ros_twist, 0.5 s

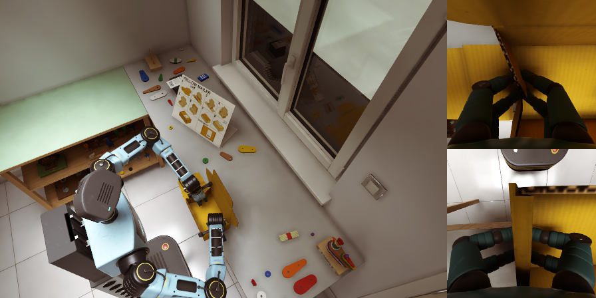R 420 -111 753, 0 3 -100, 3 100 3, 4, tips 19 -11 106, 19 10 105, -19 9 104, -19 -10 105. L 438 93 771, 18 -1 -98, -4 -100 0, 0, tips 20 5 130, 19 -10 129, -19 -8 129, -19 7 128. Base. Camera 240 -523 2197, 27 49 -83, 88 -48 0

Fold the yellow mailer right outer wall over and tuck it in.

right_twist: {linear: {x: 0.002, y: 0.001, z: -0.024}, angular: {x: -0.03, y: 0.00, z: 0.00}}
right_gripper: {position: 0.001}
right_thumb: {thumb_x: 0.000, thumb_y: 0.000, thumb_z: 0.000}
right_index: {index_x: 0.000, index_y: 0.000, index_z: 0.000}
right_middle: {middle_x: 0.000, middle_y: 0.006, middle_z: 0.007}
right_ring: {ring_x: 0.000, ring_y: 0.000, ring_z: 0.000}
left_twist: {linear: {x: 0.001, y: 0.000, z: 0.000}, angular: {x: 0.00, y: 0.00, z: 0.00}}
left_gripper: {position: 0.000}
left_thumb: {thumb_x: 0.000, thumb_y: 0.000, thumb_z: 0.000}
left_index: {index_x: 0.000, index_y: 0.000, index_z: 0.000}
left_middle: {middle_x: 0.000, middle_y: 0.000, middle_z: 0.000}
left_ring: {ring_x: 0.000, ring_y: 0.000, ring_z: 0.000}
cmd_vel: {linear: {x: 0.000, y: 0.000}, angular: {z: 0.000}}
